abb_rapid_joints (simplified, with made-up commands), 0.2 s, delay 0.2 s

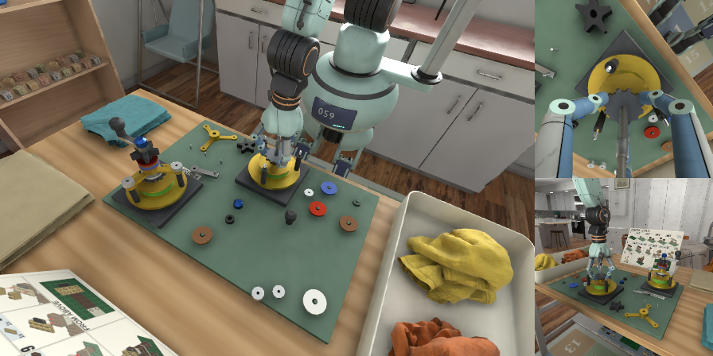R joints 7 26 126 0 21 -111, 372 -49 101, 1 -2 -100, -25 97 -2, 47, tips 0 -32 146, 28 15 146, -27 16 146. Torso joints 281. Base. Camera 821 136 553, -60 -27 -75, -49 87 8
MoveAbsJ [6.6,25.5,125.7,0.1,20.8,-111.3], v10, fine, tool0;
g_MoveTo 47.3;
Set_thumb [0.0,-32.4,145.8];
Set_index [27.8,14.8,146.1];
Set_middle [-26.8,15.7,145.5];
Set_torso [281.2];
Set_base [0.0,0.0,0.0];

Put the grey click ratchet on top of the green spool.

MoveAbsJ [6.6,26.0,125.7,0.1,20.2,-111.3], v10, fine, tool0;
g_MoveTo 34.0;
Set_thumb [0.0,-31.5,145.3];
Set_index [26.3,13.9,145.6];
Set_middle [-25.3,14.7,145.0];
Set_base [-0.2,-0.3,0.0];
